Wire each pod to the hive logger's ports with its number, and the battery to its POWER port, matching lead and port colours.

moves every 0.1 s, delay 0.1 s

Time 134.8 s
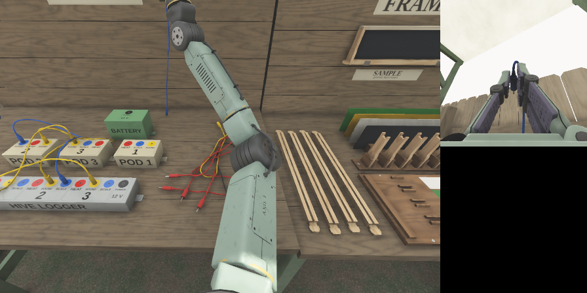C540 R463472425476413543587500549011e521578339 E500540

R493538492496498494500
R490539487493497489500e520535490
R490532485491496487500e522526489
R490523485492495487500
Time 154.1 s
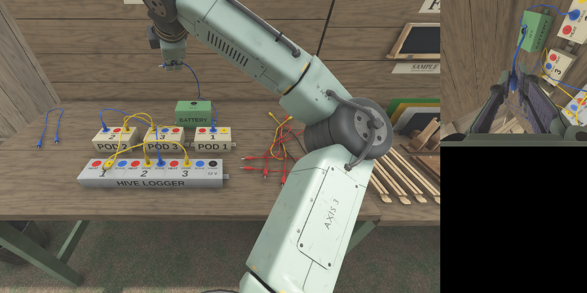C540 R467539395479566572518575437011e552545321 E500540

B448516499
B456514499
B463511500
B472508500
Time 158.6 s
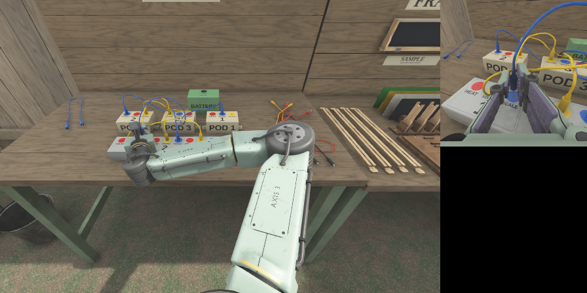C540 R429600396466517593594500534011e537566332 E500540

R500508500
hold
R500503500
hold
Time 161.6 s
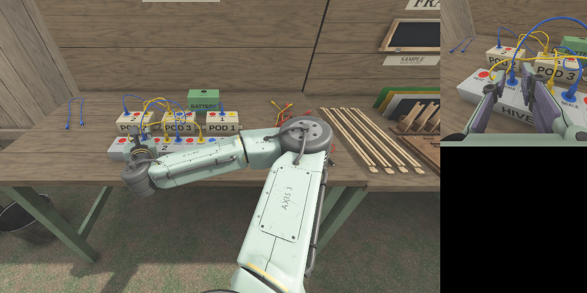C540 R435596382467523591594498535026e542561329 E500540

R508482490487500493500e508476487
R511483487487500493500e511487488
R515485484487500492500e514492488
R517486482486499492500e512499490
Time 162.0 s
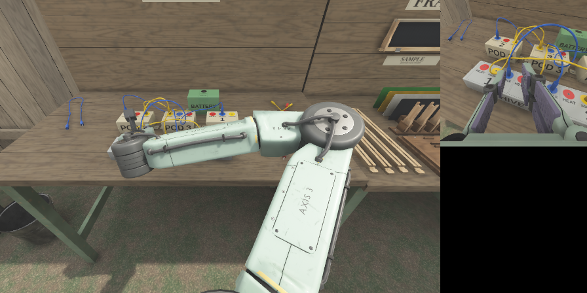C540 R439587377470542586593495535026e547551323 E500540

R517489484485499492500e511498491
R517490487484499491500e507498494
R518492487483499490500e504501498
R520494487481498490500e502500498
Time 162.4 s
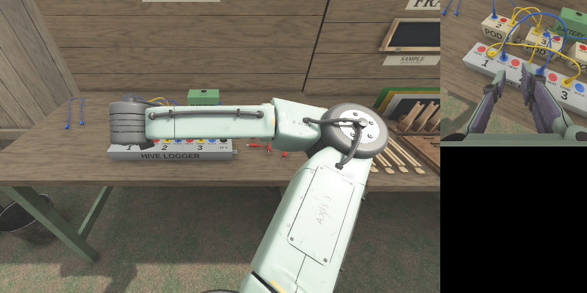C540 R447582370476564573592491539026e552549319 E500540

R521497487481498490500e501494496
R519499487482498490500
R517501488483499491500
R514502490485499493500
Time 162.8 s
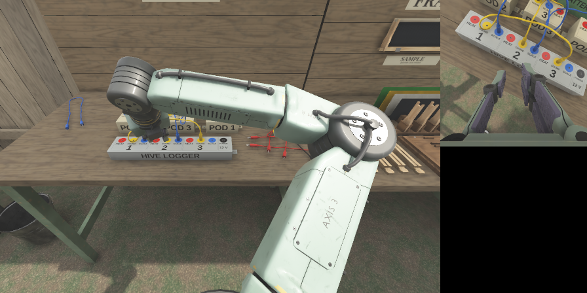C540 R455581364484584552589489544026e552548318 E500540

R509502494491499496500
hold
hold
hold
hold
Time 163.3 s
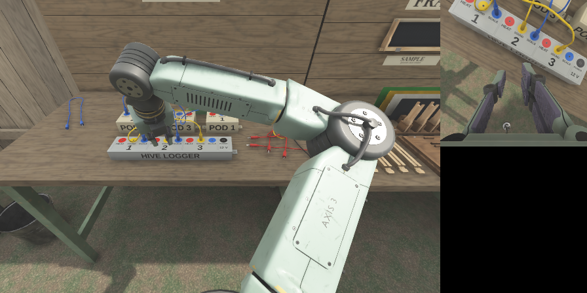C540 R458582362488590543588490546026e552547318 E500540

hold
R500500501
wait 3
B501501500
B503503500
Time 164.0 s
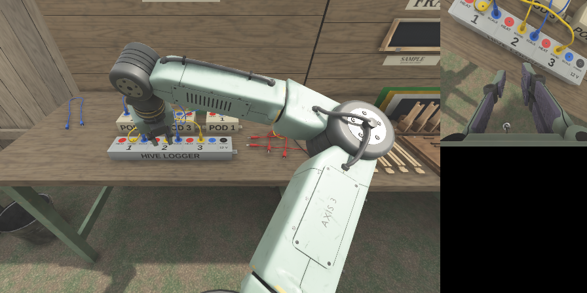C540 R458582362488590543588489546026e552547318 E500540

B505506500
B507510500
B509513500
B512516500
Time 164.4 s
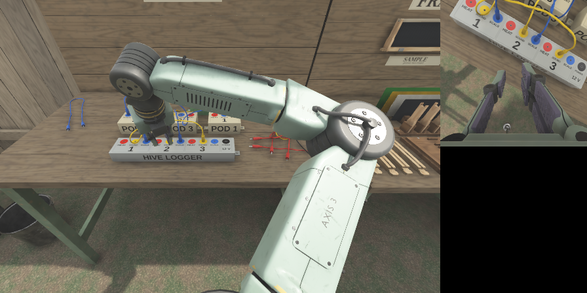C540 R458582362488590543588490546026e552547318 E500540

B514519500
B516523500
B518525500
B520528500
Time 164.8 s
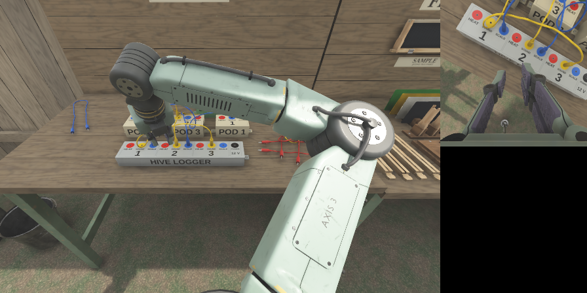C540 R458582362488590543588490546026e553547317 E500540

B522531499
B524534499
B526536500
B528538500
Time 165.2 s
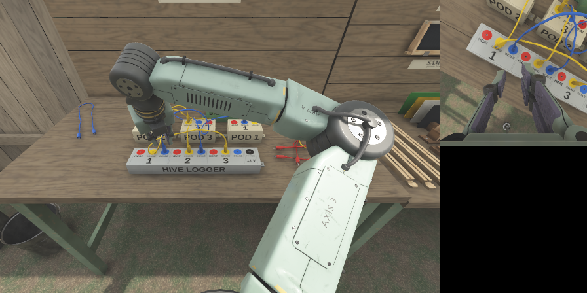C540 R458582362488590543588489546026e554547317 E500540

B529539500
B529540500
B530542500
B531544500
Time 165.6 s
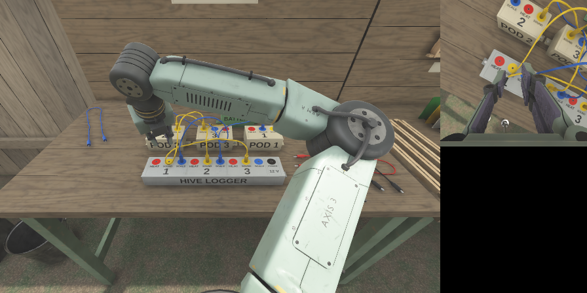C540 R458582362488590543588490546026e554547316 E500540

B532544500
B532545499
B533545499
B532545500
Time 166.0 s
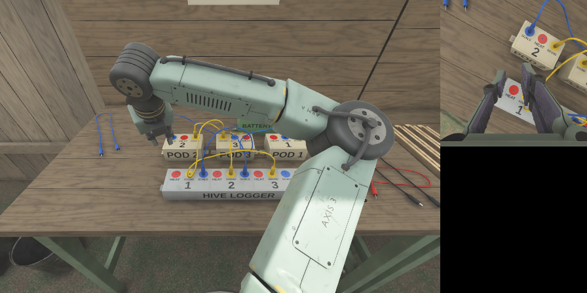C540 R458582362488590543588489546026e554547316 E500540

B533546500
B532545500
B533545500
B531543500
